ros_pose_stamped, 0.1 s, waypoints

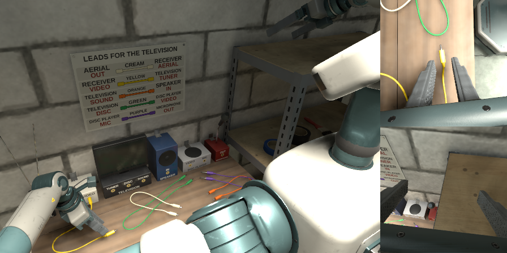R 551 -329 621, 79 14 -59, 7 -99 -14, 128. L 513 382 62, 4 -39 -92, -99 -11 1, 30. Base. Camera -127 425 817, 74 -43 -52, -48 -87 3
right_pose: {position: {x: 0.5510, y: -0.3287, z: 0.6215}, orientation: {x: -0.892, y: -0.002, z: -0.445, w: 0.080}}
right_gripper: {position: 0.1280}
left_pose: {position: {x: 0.5129, y: 0.3818, z: 0.0615}, orientation: {x: 0.731, y: -0.652, z: 0.148, w: 0.138}}
left_gripper: {position: 0.0296}
base: {forward: 0.0000, left: 0.0000, turn_left: 0.000}

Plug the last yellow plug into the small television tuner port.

right_pose: {position: {x: 0.5518, y: -0.3288, z: 0.6212}, orientation: {x: -0.892, y: -0.002, z: -0.446, w: 0.080}}
left_pose: {position: {x: 0.5143, y: 0.3802, z: 0.0576}, orientation: {x: 0.731, y: -0.652, z: 0.148, w: 0.138}}
left_gripper: {position: 0.0226}
base: {forward: 0.0001, left: 0.0008, turn_left: 0.000}
